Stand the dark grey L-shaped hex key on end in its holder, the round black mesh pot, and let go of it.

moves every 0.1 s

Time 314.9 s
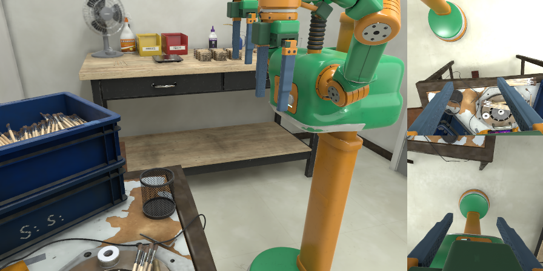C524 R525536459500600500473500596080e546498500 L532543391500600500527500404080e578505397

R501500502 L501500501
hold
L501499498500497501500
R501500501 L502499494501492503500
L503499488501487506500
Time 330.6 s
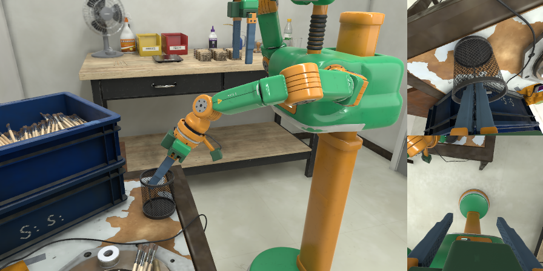C524 R525536459500600500473500596080e546498500 L468601408442581494502494400002e547536396

hold
hold
L501501501500500500510
hold
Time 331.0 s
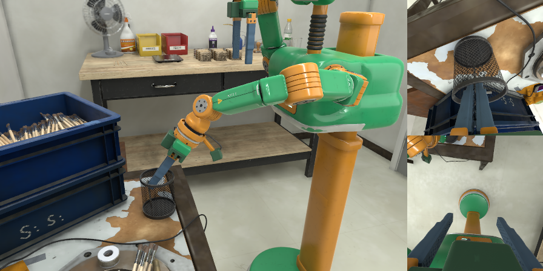C524 R525536459500600500473500596080e546498500 L468601408442581494502494400002e548536396

hold
hold
hold
hold
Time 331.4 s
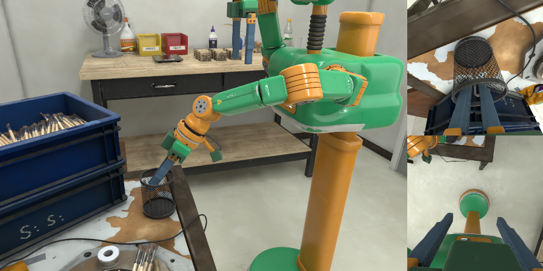C524 R525536459500600500473500596080e546498500 L468602408442581494502494400012e548536396

hold
hold
L503496501
L506492502
L510483502
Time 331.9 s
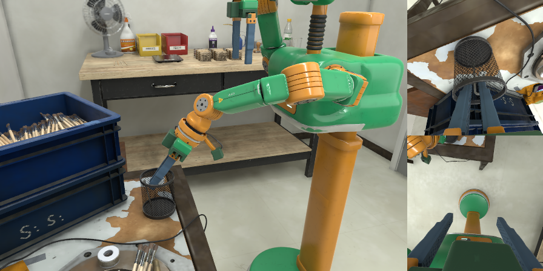C524 R525536459501600500473500596080e546498500 L469600408442581494502494400012e548535395

L513475502
L514465502
L515459502
L514456502
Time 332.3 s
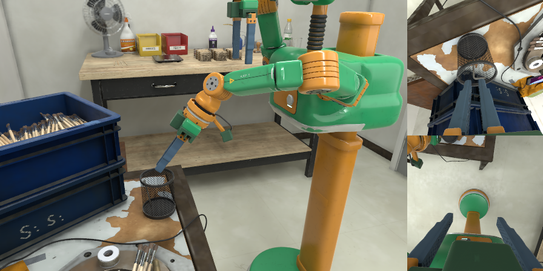C524 R525536459501600500473500596080e546498500 L474587409442581494502494400012e555528392

L513458503e513481500
L510468502
L507479502
L504489501
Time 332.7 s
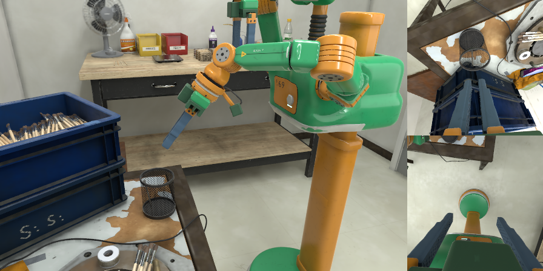C524 R525536459501600500473500596080e546498500 L478573409442581494501494400012e559522392

hold
hold
hold
hold
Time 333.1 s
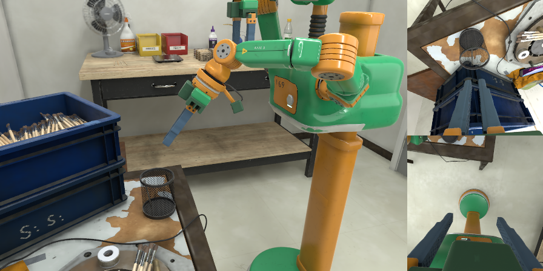C524 R525536459500600500473500596080e546498500 L479572409442581494501494400012e560522392

hold
hold
hold
hold
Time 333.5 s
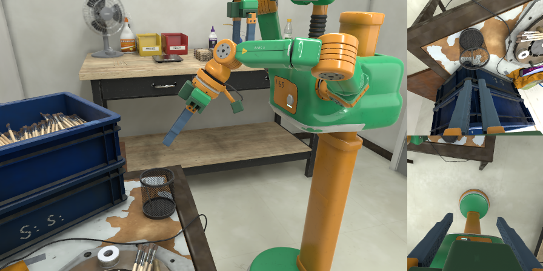C524 R525536459500600500473500596080e546498500 L479572409442581494501494400012e560522392

done
